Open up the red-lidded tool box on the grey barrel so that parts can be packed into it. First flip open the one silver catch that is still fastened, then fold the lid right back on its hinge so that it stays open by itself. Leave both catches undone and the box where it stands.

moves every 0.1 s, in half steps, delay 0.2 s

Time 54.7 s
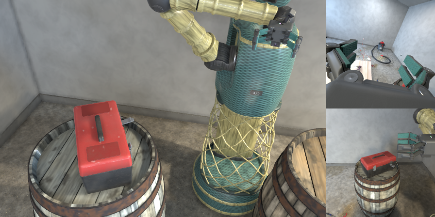C538 R591602469459507409409500541112e498590554

hold
R492508501502500502500
R476520501506498503500
R454534500511496505500
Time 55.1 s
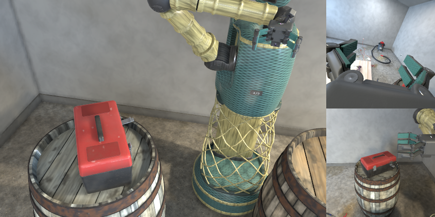C538 R590602469459507409409499541112e498590554

R434548500515494506500
R422558502517492508500
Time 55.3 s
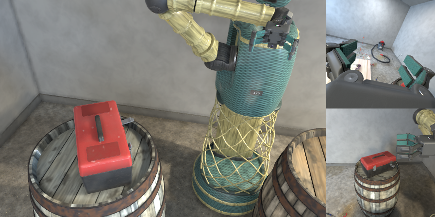C538 R587605469460509409408497540112e496591555

R416562503519492510500
R414564503519492510500
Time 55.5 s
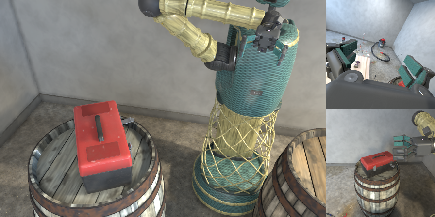C538 R577612469463515408407490536112e484600560

R414566503521492509500
R416566503521492509500
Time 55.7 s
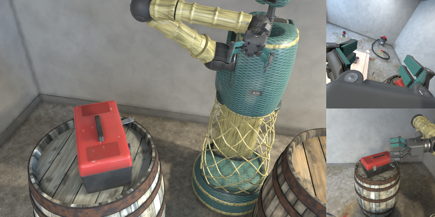C538 R567620469465520409407484532112e475608566

R413564501519492510491
R414566503519494510500e440586554
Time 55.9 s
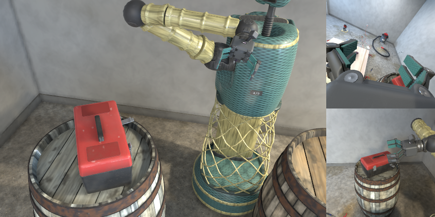C538 R557627469467526409406478528112e467616572

R414566503521494509485
R415566501521492509500
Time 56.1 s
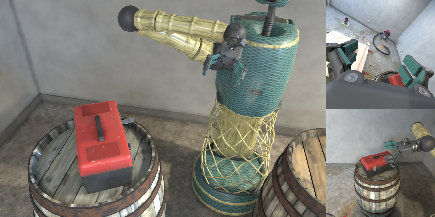C538 R547634469468532411407472523103e460626578

R418566502519492510492
R416568503519492510500
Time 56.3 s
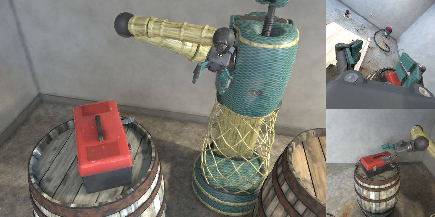C538 R538642469470538412407467518095e455635585

R416568503521494509491
R418568502521494509500
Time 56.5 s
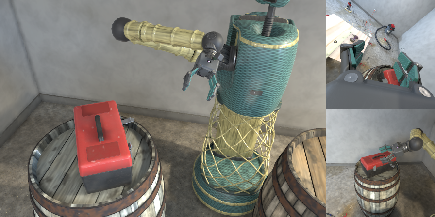C538 R531647469471541414408463514087e453639589

R419570500519492510490
R420570502519492510500
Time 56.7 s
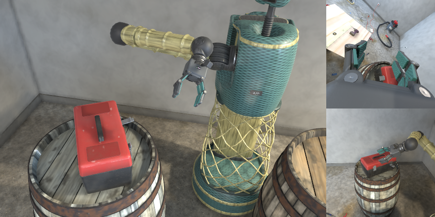C538 R519657469472549417409458506078e449651598

R420572502519494510490
R423576500519494510500
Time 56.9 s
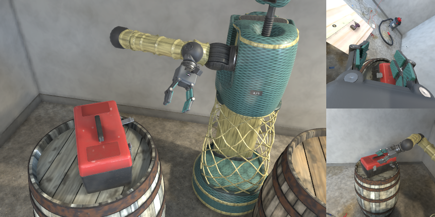C538 R512663469472552419411455502068e448655601

R425576499519492510492
R428578501519492510500
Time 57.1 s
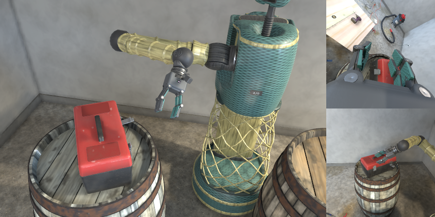C538 R503671469472557423412452496058e446662606

R431582499519494510500
R441580497517494508500
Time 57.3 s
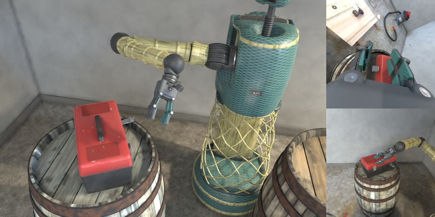C538 R492682469473563427415449488050e446670611

R451576496515494508500
R466564498513496506500
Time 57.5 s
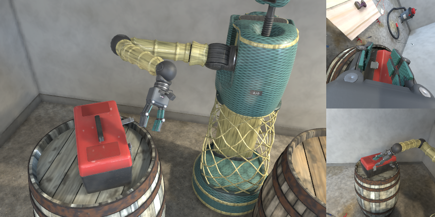C538 R487689469472566430416447484050e446672612

R478546499509498505500
R492526499
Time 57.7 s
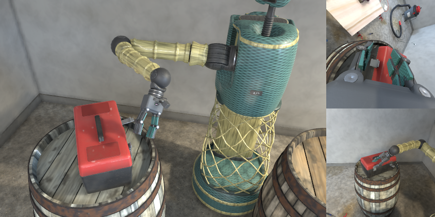C538 R482698468472569433418446479050e446674614

hold
R502498500
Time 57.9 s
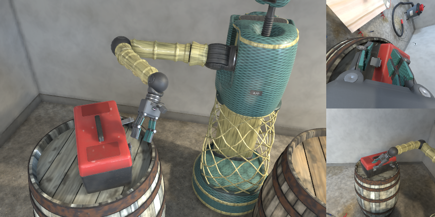C538 R480702468472570435419446477050e445675614

hold
hold
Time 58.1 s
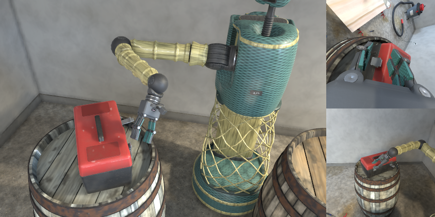C538 R480703468471570435419446477050e445675614

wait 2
R504498500
hold
R502498500
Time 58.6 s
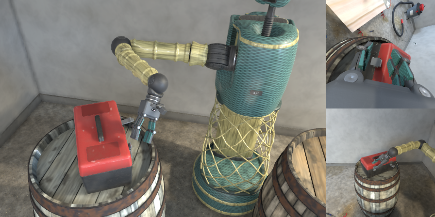C538 R480703468471570435419446477050e445675614

hold
hold
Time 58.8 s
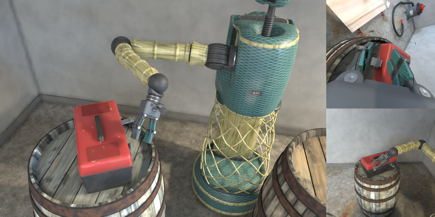C538 R480702468471570435419446477050e445675614

R492510501502500500500
R482522502
R480528502
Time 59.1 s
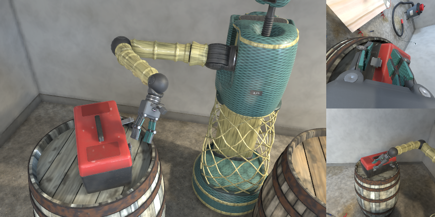C538 R480703468471570435419446477050e445675614

R486530502500498502500
R494526501
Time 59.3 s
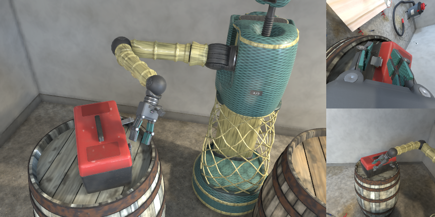C538 R477706468472571435419446477050e446677616

R498518500500500500500
R500512500
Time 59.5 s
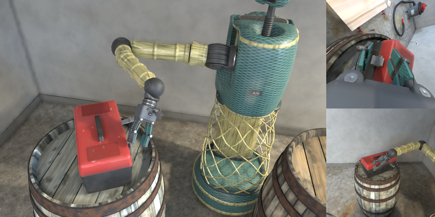C538 R476709468472571435420445476050e446678616

R502510500
R502506502
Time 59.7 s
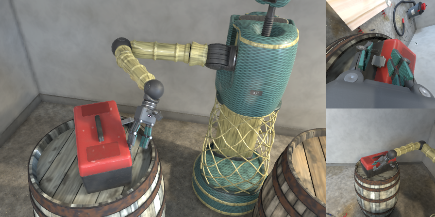C538 R475711468472571435420446476050e446678617

R504504501
R510502503
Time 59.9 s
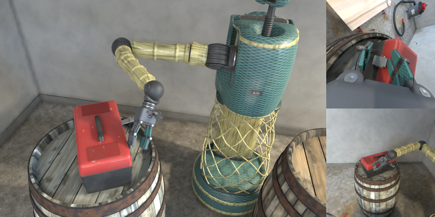C538 R475712468472571435420446476050e446679617

R517504504
R525508505
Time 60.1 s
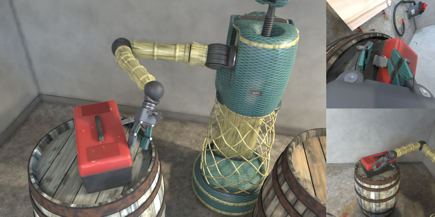C538 R476712469471570435420445476051e446679617

R529510506
R533516510
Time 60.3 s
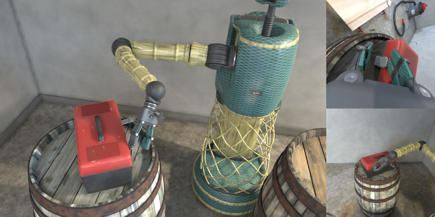C538 R478713469471570435420445476050e446679617

R535524510
R533530508
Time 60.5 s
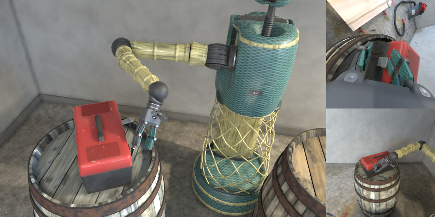C538 R482715470471570435420445476050e445678616

R527534507
R519532504
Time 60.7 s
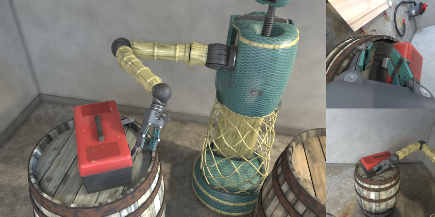C538 R486718471471570435420445476050e445678615

R512530502
R506526501
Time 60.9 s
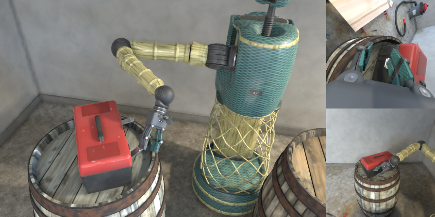C538 R488722472471570435420445476050e445678614

R502520500
hold
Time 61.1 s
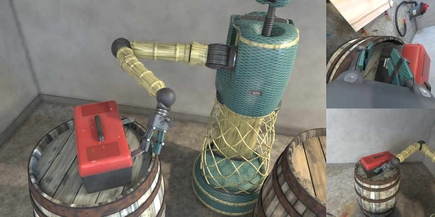C538 R489725472471570435420445476050e445678614

hold
hold
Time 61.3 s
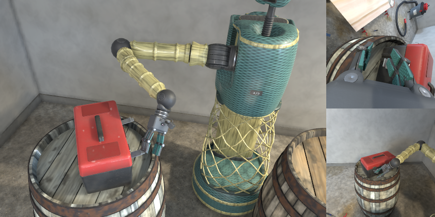C538 R489726472471570435420445476050e445678614

R497484504500500500500
R493466511500500502503
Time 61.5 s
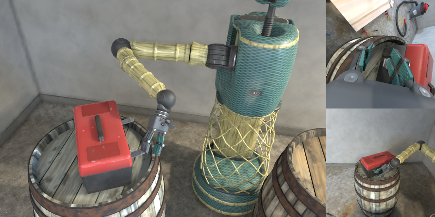C538 R489726472471570435420445476050e445678614

R483452522499502508500
R470444536498502514518
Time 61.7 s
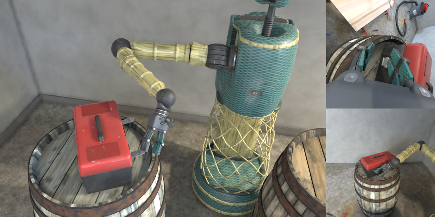C538 R488722473471570435420445476053e445679616

R457446546496502519500
R448450551497502521523
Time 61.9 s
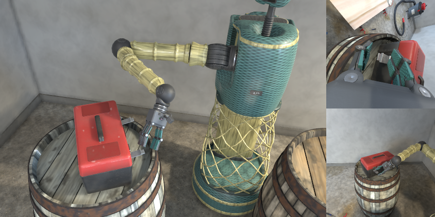C538 R485716477467568435423441477065e446682621

R442458554499504520500e514550565
R438466550498504518518e518548564
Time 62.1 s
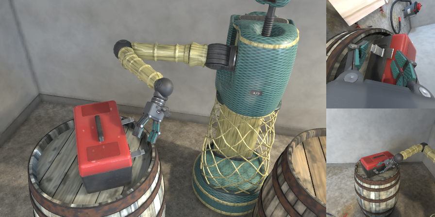C538 R479711483462564434428434478082e447688628

R435478544496502519500e522548564
R438490534496502517500e521542552
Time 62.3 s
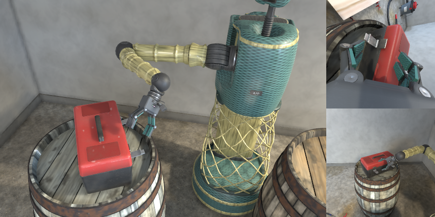C538 R474708487458562434431431479091e448691631

R452502518500502512500
R466508504
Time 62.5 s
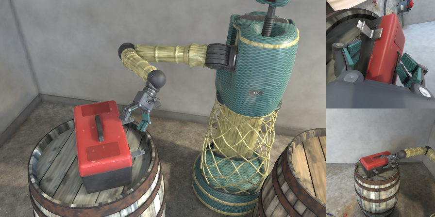C538 R465706492453557433437425481100e452699641

R486506500
R498502500
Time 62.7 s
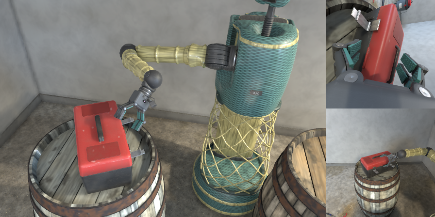C538 R461706493451556433438424481100e452700643

hold
hold
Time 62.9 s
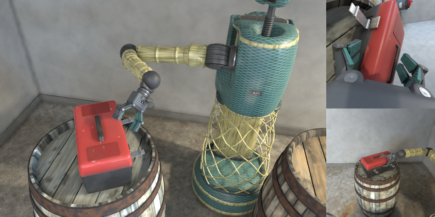C538 R460707493451556434438424481100e452700643

hold
R502498500
R496504499
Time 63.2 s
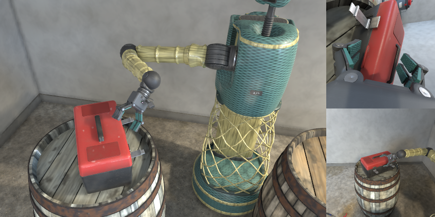C538 R460707493451556434438424481100e452700643

R488516498498500500500
R481522496
R477520495
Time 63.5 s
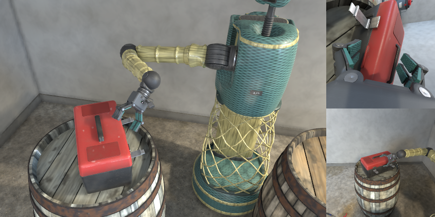C538 R460707493451556434438424481100e453700644

R481516494
R485512496
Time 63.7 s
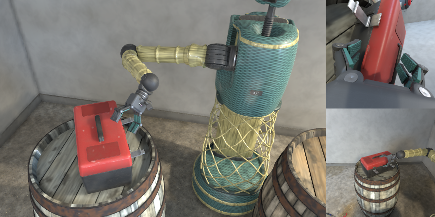C538 R457710492451556433438423482100e453701645

R490504497
R496496499
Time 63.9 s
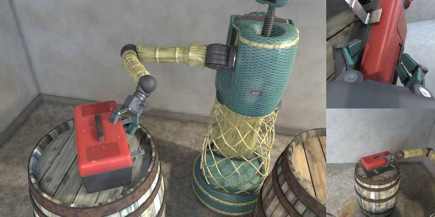C538 R455712492451556433438424482100e453701645

R502488500498500502495
R504482501
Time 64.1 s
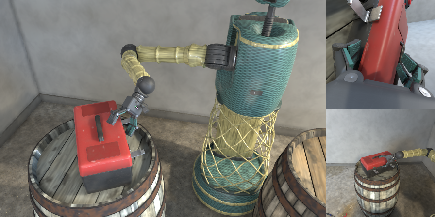C538 R453713491451556433438424482100e453701645

R504474503500500500489
R502464502
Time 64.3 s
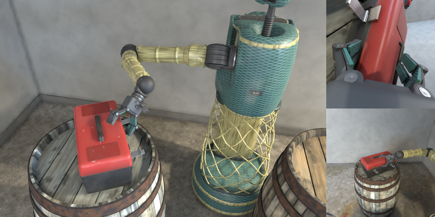C538 R453712491450555433439423482100e453702645

R498448500498498498490
R494430501
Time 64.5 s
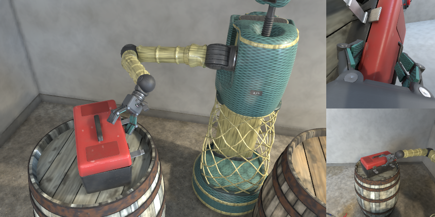C538 R454709492451555433439423482089e453702645

R482418498498498498491
R469412494497496494500
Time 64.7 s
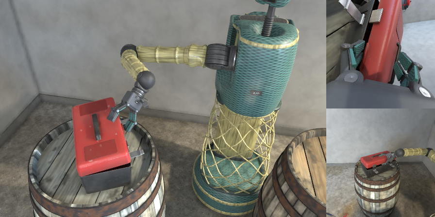C538 R454704492452555432438424482080e453701644

R452416490500498488496
R440426485503498479500
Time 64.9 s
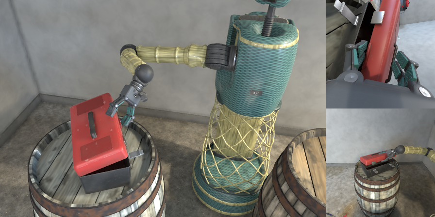C538 R451693491453556431437424482072e452699642

R429438481505498473497
R419446478504498471500
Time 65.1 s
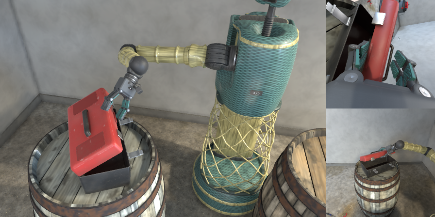C538 R446684490458559431433429480068e450696638

R414456476504498471500
R414464476504498471500
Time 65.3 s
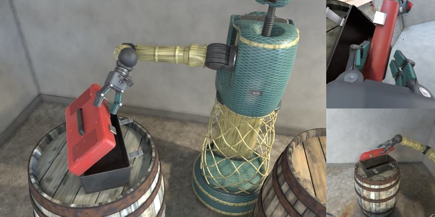C538 R440679489463564432427435479065e450694636

R412472477504498471500
R410478475504500471500
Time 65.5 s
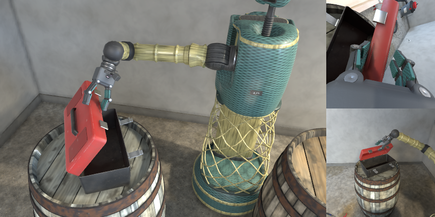C538 R428673485474570433419447476065e448687629

R410486475505500473500
R410494475503500473503
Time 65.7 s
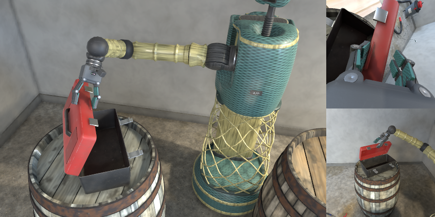C538 R420671483481573434414455474065e447684627

R420500476503500475504
R435506478503500479500
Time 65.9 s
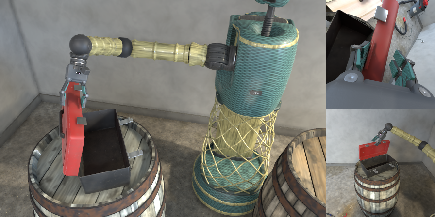C538 R410669480490576436410466473065e446678621

R453506482502502484500
R472504485503502490500
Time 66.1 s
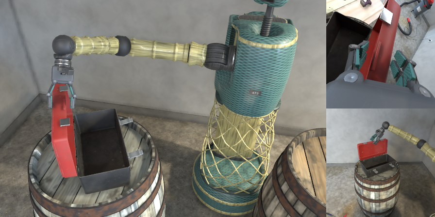C538 R399670478499578437407476472069e446673615

R487500490501500494500
R499496492501500496500
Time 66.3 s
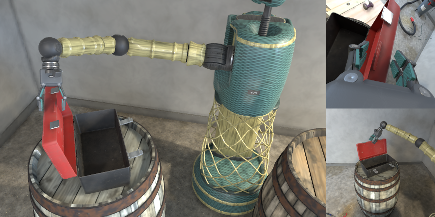C538 R391672476505578438405484472069e446668610

R509494493502500498500
hold
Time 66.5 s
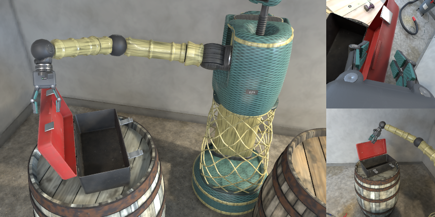C538 R387673475508578438405488472069e446666607

hold
hold
